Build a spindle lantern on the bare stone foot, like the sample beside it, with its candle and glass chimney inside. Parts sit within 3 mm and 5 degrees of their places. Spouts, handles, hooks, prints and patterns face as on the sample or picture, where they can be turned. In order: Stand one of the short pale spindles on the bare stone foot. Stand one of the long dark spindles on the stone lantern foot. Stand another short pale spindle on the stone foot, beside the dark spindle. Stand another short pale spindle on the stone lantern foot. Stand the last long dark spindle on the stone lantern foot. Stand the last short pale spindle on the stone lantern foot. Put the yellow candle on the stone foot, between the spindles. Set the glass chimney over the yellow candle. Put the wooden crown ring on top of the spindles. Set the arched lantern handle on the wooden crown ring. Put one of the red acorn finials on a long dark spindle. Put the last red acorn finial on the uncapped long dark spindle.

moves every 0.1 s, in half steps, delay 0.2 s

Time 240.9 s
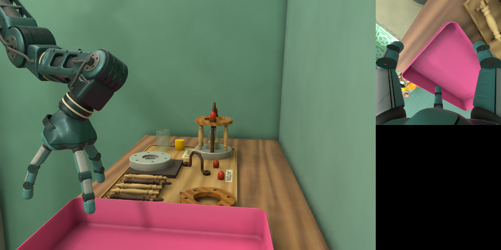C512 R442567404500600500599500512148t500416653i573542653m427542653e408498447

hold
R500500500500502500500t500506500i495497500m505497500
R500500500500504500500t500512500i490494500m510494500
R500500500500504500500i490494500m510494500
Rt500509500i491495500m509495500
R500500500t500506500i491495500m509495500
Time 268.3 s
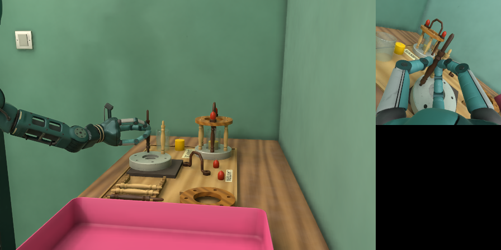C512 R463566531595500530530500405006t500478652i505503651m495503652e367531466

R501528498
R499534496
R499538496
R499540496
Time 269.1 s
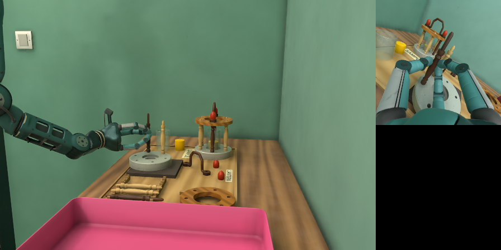C512 R463569532595497530530500405006t500478652i505503651m495503651e370531468

R497540495
hold
hold
R497518495
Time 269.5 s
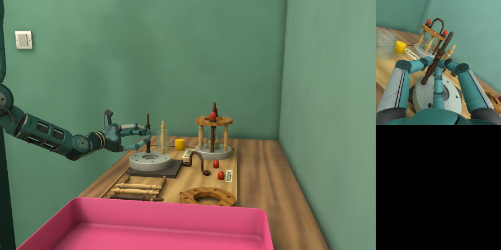C512 R463569532595496530530501405006t500478652i505503651m495503651e371531469

R497502495t500521490i476486481m523487481
R499500496t500507497i491495495m509495495
Rt500499500i501500500m500500499
Rt500499500i501501500m499500500
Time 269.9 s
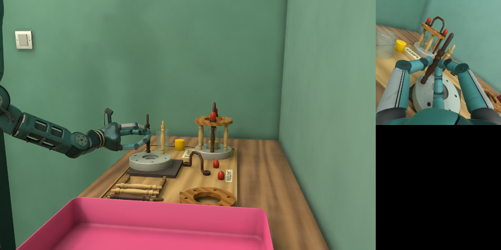C512 R463569531595500530530500405007t500478652i505503651m494503652e368531467

Rt500499500i502501500
Rt500499499i502501499m499501499
R500502500t500496499i506503500m495503499
Rt500490499i514508500m486508500
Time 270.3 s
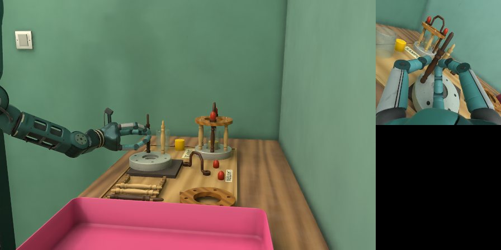C512 R463569531595500530530500405012t500474653i508504652m493504652e368531467

Rt500491500i514508501m485509501
Rt500496500
Rt500502501
Rt500504500
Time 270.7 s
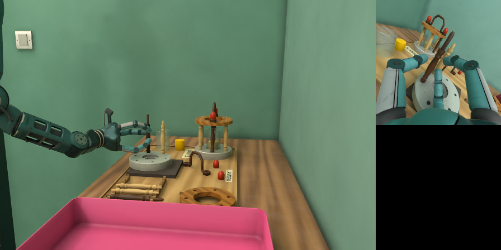C512 R463569531595500530530500405038t500466652i521512652m479512652e368531467

Rt500505500
Rt500505500
hold
R498500499i501500500
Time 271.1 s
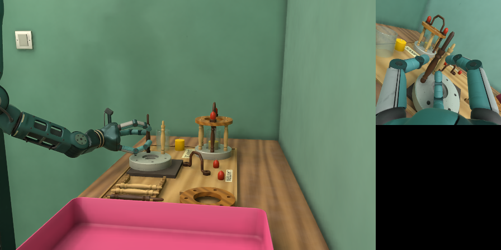C512 R463569531595500530530500405038t500471652i523513652m477513652e368531467

R488500497
R479500494499500504500t500503500i498499500m502499500
R480500497499502512500t500503499i496498499m504498499
R485502500499504518500t500510496i487492494m513492494
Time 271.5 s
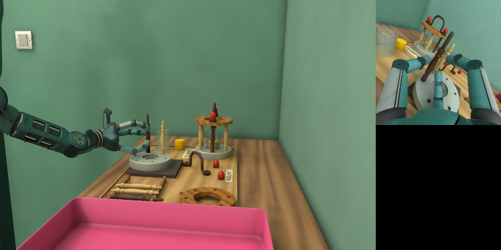C512 R460569530595501530530500405036t500474652i523513652m477513652e366530465

R489504503497506526500t500502499i498499499m503499499
R493504504496506532500t500507497i492495496m509495496
R495504503497506528500t500496502i506503503m494503503
R496502499498506522500t500501500i499499500m501499500
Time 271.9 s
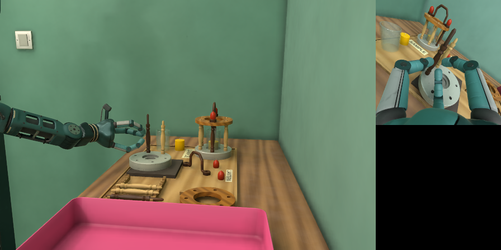C512 R458571531594520526526503403021t500480650i516509649m484509650e363530461

R496502499498506522500t500495503i506504504m494504504
R497502497498504522500i504502502m496502502
R497502495501504521500
R497502495499506520500
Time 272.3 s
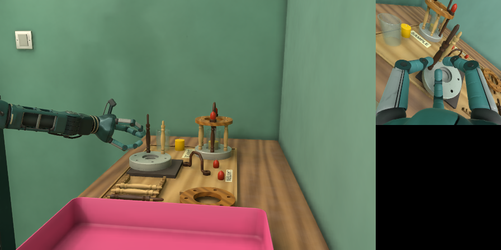C512 R457571531591536522521506402027t500477652i519511652m481511652e362529459

R497502495498506522500
R499504489497506528500
R499506481497508534500
R498506477497510536500
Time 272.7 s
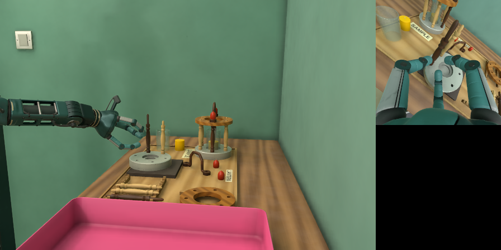C512 R456572529584551518516508402031t500476653i520512652m480512653e361529460

R499506473497508536500
R500506467497508536500
R501506463497508536500
R503506457495508536500
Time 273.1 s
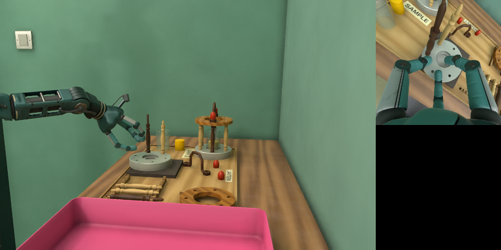C512 R455574523568572512507509401031t500476653i520512652m480512653e362530463

R504506452495508536500
R506508446497508534500
R508508436497508534500
R511510426495508536500
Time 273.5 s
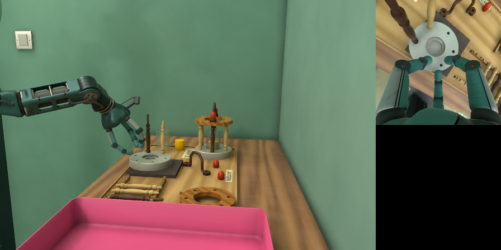C512 R456576512547588507499508400031t500476653i520512652m480512653e366531469

R513510419495508536500
R517510409495508534500
R521512404496508532500
R525512403497506528500
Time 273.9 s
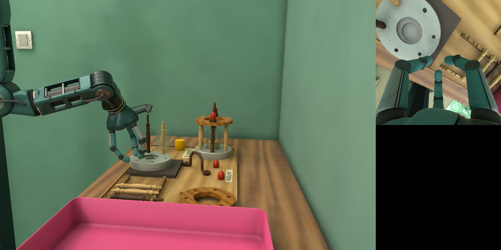C512 R457578494522597502492504400031t500476653i520512652m480512653e378531472

R531514407498504524500
R537514415497504520500
R537514429496504514500
R533512453496502507500
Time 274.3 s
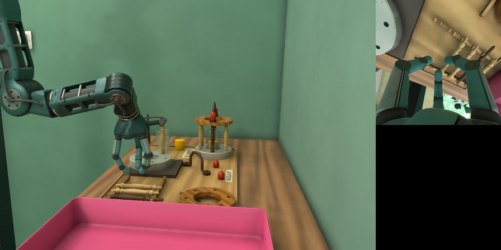C512 R463581473504600501487502401031t500476653i520512652m480512653e394529468

R527510476
hold
R504500499500500500500
hold
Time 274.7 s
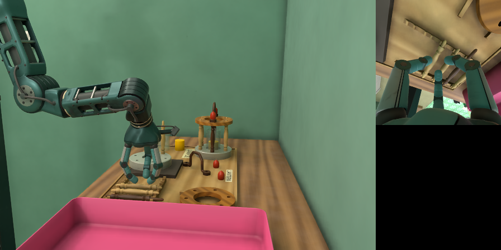C512 R469583466500600500486500401031t500476653i520512652m480512653e402527465

R500500500
hold
hold
R499514502
R498526501
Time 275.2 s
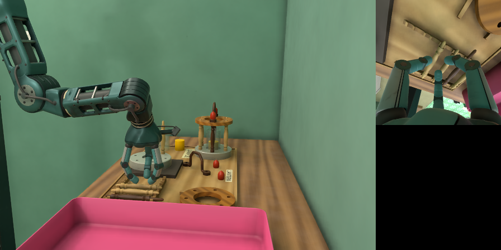C512 R469583466500600500486500401031t500476653i520512652m480512653e402527465

R498530501
R500528500
R500516500
R500504500
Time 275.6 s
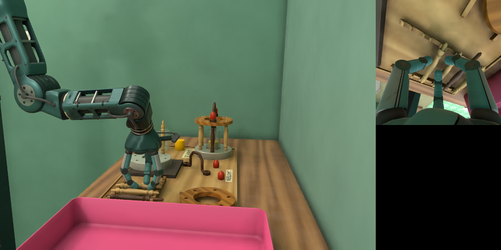C512 R468589467500600500486500401031t500476653i520512652m480512653e402527465

hold
Rt500503500i498499500m502499500
Rt500506500i496498500m504498500
Rm504497500
Rt500500499i496498500m504497500
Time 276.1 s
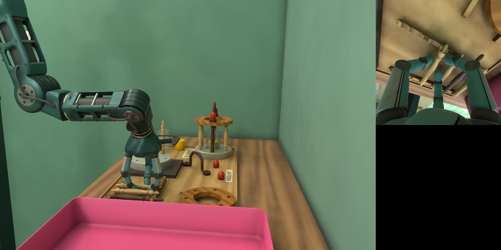C512 R468590467500600500486500401029t500477653i520511652m480511653e402527465

Ri496498500m505497500
Rt500499499i496498500
Ri496498500m505497500
Ri496498500m505497500
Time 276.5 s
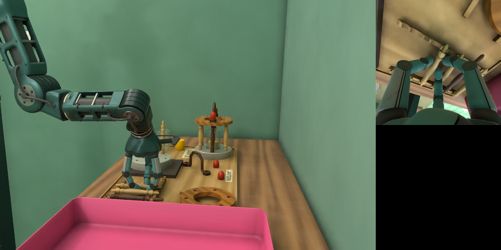C512 R468590467500600500486500401021t500478652i515509652m485508653e402527465

Ri496498500m505497500
Ri496497500m505497500
Ri495497500m506497499
Ri495497500m506496499
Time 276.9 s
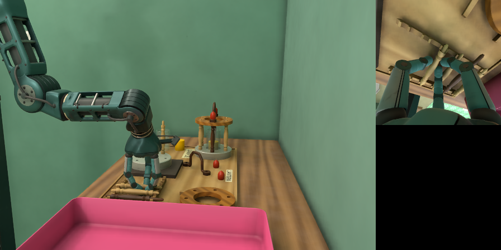C512 R468590467500600500486500401015t500477653i511507653m489506653e402527465

Ri497498500
Rt500512495i488493492m514492491
Rt500522489i477487481m525485480
Rt500529484i470482472m532481470
